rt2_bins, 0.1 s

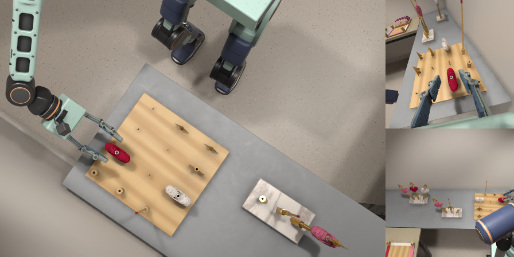R 563 16 879, 0 77 -64, 100 0 0, 57. Base. Camera 516 261 2158, -10 -6 -99, -57 82 0

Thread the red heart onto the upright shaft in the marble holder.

0 128 130 126 128 128 128 151 128 128 128
